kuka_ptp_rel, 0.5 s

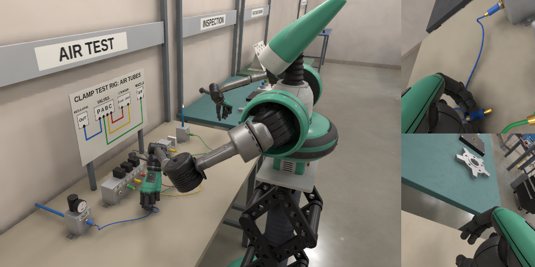R joints 88 67 -107 88 -120 94 -49, 442 -501 121, 1 -1 -100, -26 -97 1, 24, tips 15 27 124, 24 67 126, 7 66 125, -10 41 66, -22 39 59. L joints 57 31 -78 78 46 -110 151, 460 238 18, -1 0 -100, 27 -96 0, 18, tips 16 -30 123, 24 -63 125, 6 -64 124, -10 -40 65, -21 -39 59. Torso joints 371. Base. Camera -124 1016 798, 38 -82 -44, -90 -43 1

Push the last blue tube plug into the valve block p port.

R: PTP_REL {A1 0.00, A2 -0.07, A3 0.00, A4 -0.06, A5 0.01, A6 0.02, A7 0.00}
R: GRIP(24.4)
L: PTP_REL {A1 -0.30, A2 -0.46, A3 0.08, A4 -1.11, A5 -0.05, A6 0.39, A7 0.09}
L: GRIP(20.7)
L: SET_thumb({thumb_x -0.5, thumb_y 0.2, thumb_z 0.3})
L: SET_index({index_x -0.1, index_y -0.9, index_z -0.2})
L: SET_middle({middle_x 0.0, middle_y -1.1, middle_z -0.2})
L: SET_ring({ring_x -1.2, ring_y 0.0, ring_z -0.3})
L: SET_little({little_x -0.3, little_y 0.0, little_z 0.7})
